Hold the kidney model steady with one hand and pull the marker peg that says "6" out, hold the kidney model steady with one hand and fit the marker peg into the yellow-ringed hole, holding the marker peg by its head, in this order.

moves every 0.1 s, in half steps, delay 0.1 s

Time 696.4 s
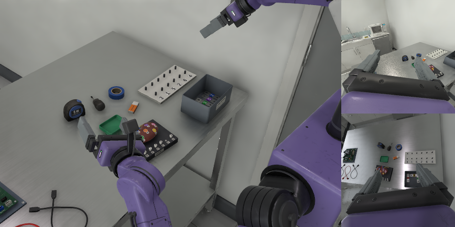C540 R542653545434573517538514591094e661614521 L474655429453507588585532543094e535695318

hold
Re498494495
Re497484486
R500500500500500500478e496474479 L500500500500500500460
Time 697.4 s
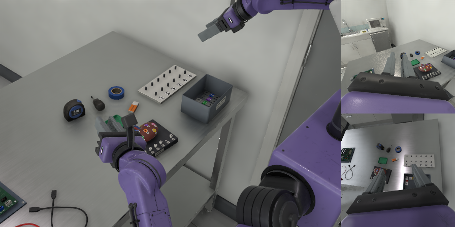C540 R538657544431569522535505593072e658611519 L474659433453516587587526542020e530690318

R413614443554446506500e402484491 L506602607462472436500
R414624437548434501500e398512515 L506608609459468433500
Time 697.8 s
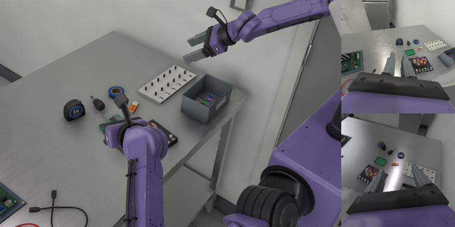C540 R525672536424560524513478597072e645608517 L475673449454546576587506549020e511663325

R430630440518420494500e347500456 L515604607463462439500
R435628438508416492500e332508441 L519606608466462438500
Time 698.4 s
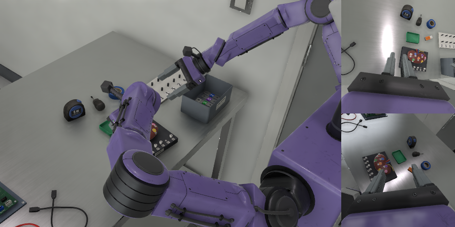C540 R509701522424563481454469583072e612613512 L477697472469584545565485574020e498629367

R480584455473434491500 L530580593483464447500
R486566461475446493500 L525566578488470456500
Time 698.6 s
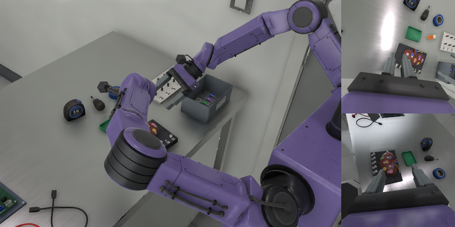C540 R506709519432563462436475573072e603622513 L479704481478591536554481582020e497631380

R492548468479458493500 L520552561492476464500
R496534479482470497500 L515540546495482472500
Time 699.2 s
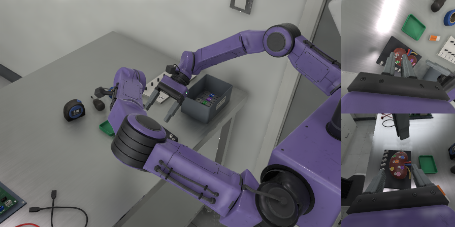C540 R504720513450557435416487553072e593641515 L483715493496596527534476591020e497640398

R501500498
hold
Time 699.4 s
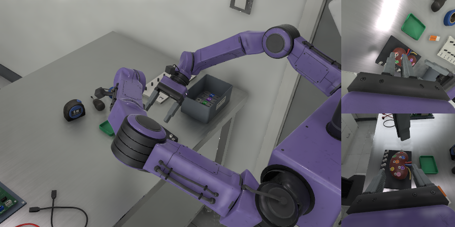C540 R504720513450557435416488553072e593642515 L483715493497596528533475591020e497640398

hold
R496518498 L498512504
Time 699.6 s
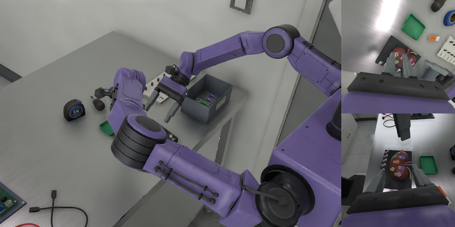C540 R504720512450557435416488553072e593642515 L483715494497596528533475591020e497640398

R492536494 L498524504
R488552488498500499500 L498536506
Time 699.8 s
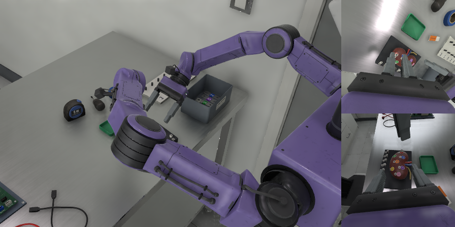C540 R504721512450557435416488553072e593642515 L483716494497596528533475591020e497640398

R484556487 L498540506
R487550486 L501538507
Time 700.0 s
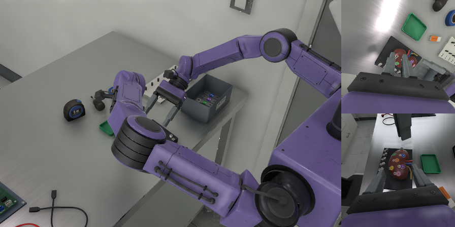C540 R503726511451557434416488553072e591647514 L483720494497596528533475591020e497642400

R488542486 L504530506
R494528489 L505520504
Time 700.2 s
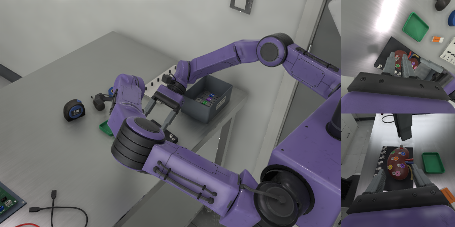C540 R502729511451557434416488553072e590649514 L483722495497596528533475591020e497643400

hold
hold
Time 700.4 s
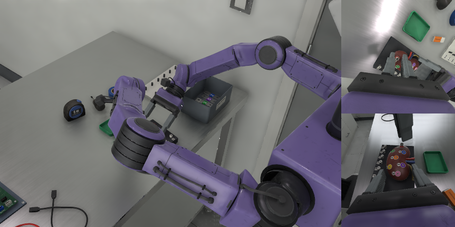C540 R502731510451557434416488553072e589651514 L483723495497596528533475591020e497644401

hold
R500500500
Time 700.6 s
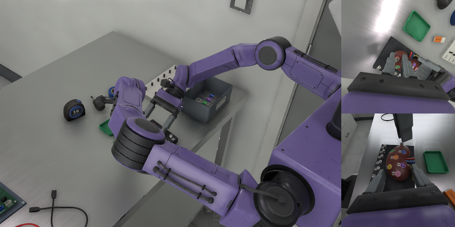C540 R501732509451557434416488553072e589652514 L483724495497596528533475591020e497644401

hold
R500500500500500500481
R500500500
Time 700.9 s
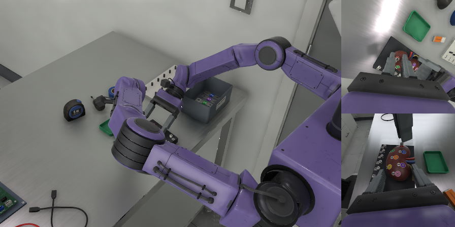C540 R501732509450557434416488553072e589652514 L483724495497596528533475591020e497644401

hold
hold
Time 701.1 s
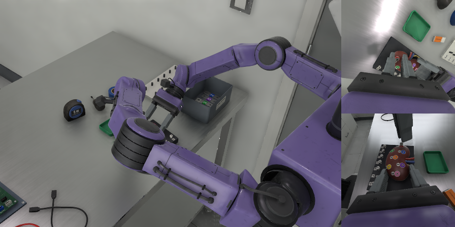C540 R501732510451557434416488553059e589652514 L483724495497596528533475591020e497644401

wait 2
R500502500500500500490 L502506501498500499500
L506514502
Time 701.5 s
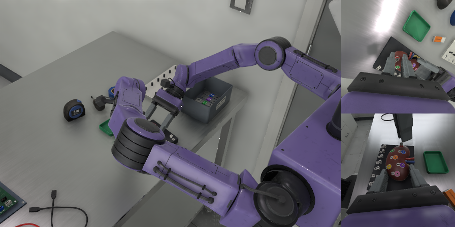C540 R501732510451557434416488553059e589652514 L483724495497596528533475591020e497644401

L507520503
R500504500 L507522505
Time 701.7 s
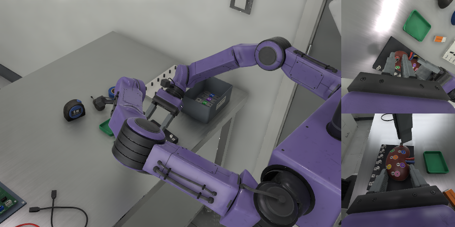C540 R501732510450557434416488553059e589652514 L484725495497596527533475591020e497645402

L503516503
L502510501
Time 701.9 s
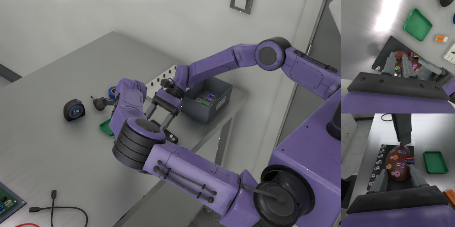C540 R501732510450557434416488553059e589652514 L484726496497596527533475591020e497645402

hold
hold
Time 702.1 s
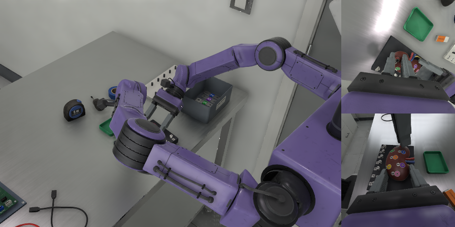C540 R501732510450556434416488553059e589652514 L485727496497596527533475591020e497646403

hold
L500500500500500500480
hold
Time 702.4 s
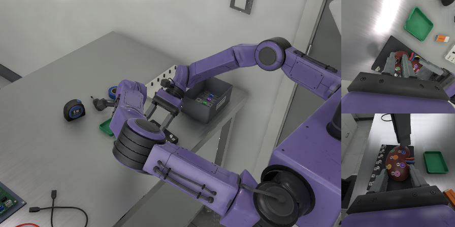C540 R501732510450556434416488553059e589652514 L485727496497596527533475591020e497646402

hold
hold
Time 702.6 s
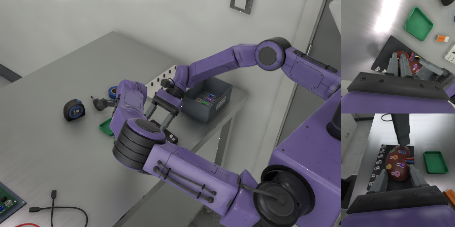C540 R501732510450557434416488553059e589652514 L485727496497596527533475591009e497646403

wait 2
L496492498
L494482498
L492470494
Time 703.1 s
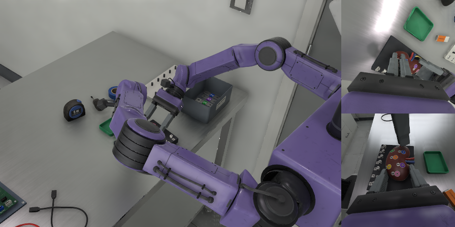C540 R501732510450556434416488553059e589652514 L485727496497596527533475591009e497646402

L492462494
L497462497500496504500
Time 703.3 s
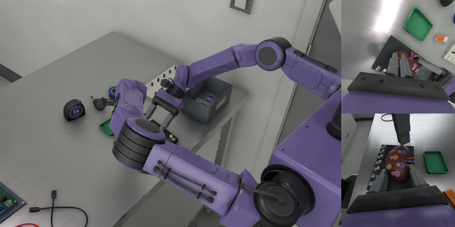C540 R501732510450556434416488553059e589652514 L484725495497596527533475591009e497645402

L504468500501490509500
L521480507499482517500
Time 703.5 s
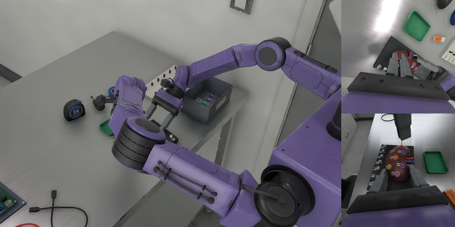C540 R501732510450556434416488553059e589652514 L483722495496596527532475591009e497644401

L536490513501476524500
L547498518500470530500
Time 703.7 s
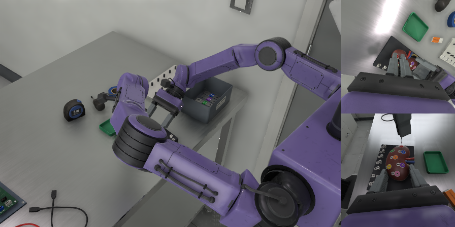C540 R501732510450556434416488553059e589652514 L484720495492596527530476592009e498641401

L550500519501466533500
L550502519500464535500
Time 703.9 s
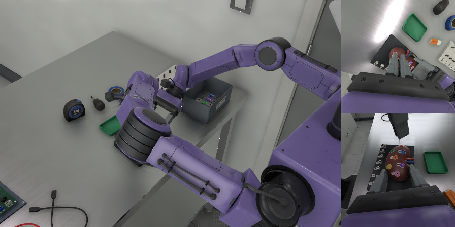C540 R501732510450557434416488553059e589652514 L488720496484595526525478594009e500638403

L550502519500464535500
L550502519500464535500
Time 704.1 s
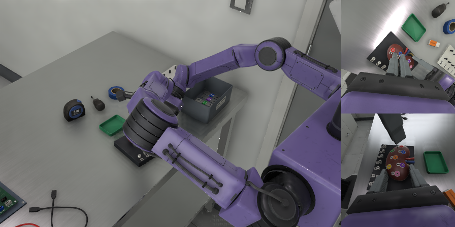C540 R501732510450556434416488553059e589652514 L493720498470592524516480597009e505633410

L551500518500464535500
L551498518503466534500
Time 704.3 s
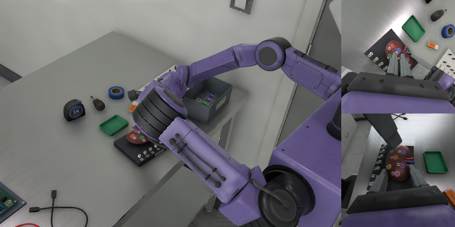C540 R501732510450556434416488553059e589652514 L495720499462590521510481598009e508632413

L551498518503466534500
L546498515502470531500
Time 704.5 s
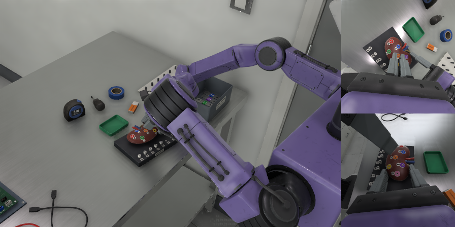C540 R501732510450556434416488553059e589652514 L499720500453586518503482598009e513630419

L540502513500474526500
L526508511500482520500
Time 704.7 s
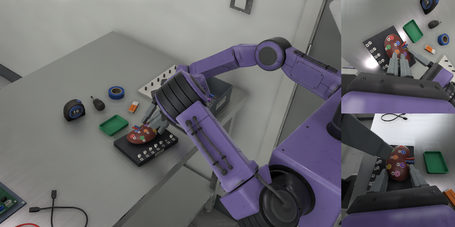C540 R501732510450556434416488553059e589652514 L503720501444582514496481598009e519630425

L512514507500488511500
L502514505
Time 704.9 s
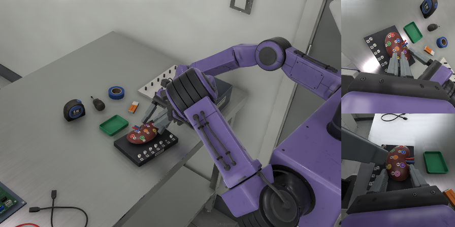C540 R501732510450556434416488553059e589652514 L506720502438578510492480598009e524630429

hold
hold
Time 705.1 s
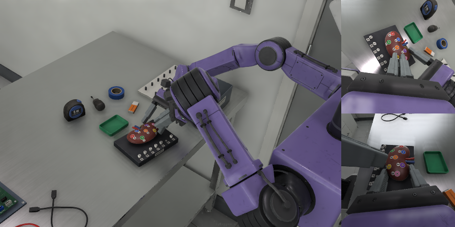C540 R501732510450556434416488553059e589652514 L506721503436577509490480597009e525631431

hold
hold
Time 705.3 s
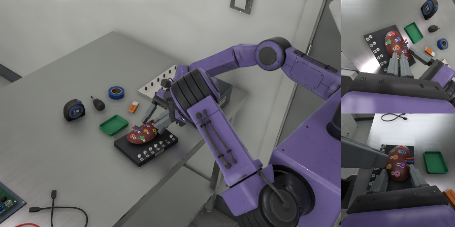C540 R501732510450556434416488553059e589652514 L506722503436577509489480597009e525632431

L497504501
L495510502
L495512502
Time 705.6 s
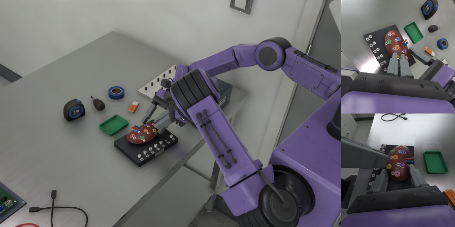C540 R501732510450556434416488553059e589652514 L506722503436577509489480597009e525632431

L495512502
L495512502
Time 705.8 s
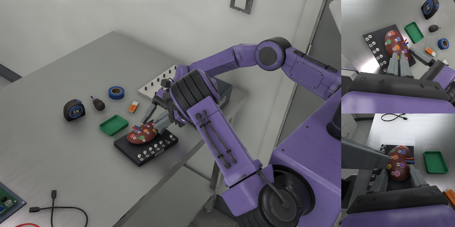C540 R501732510450556434416488553059e589652514 L506723503437577509489480597009e525633431

L493512501
hold
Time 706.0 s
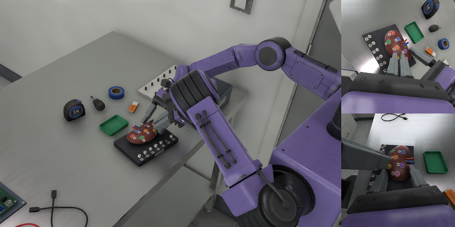C540 R501732510450557434416488553059e589652514 L505723503436577509489480597009e525633431

hold
hold
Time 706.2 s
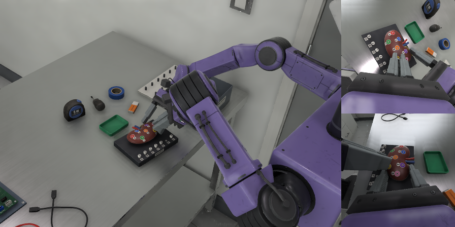C540 R501732510450556434416488553059e589652514 L505724503436577509489480597009e525634432

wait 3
L495510502
L492516503
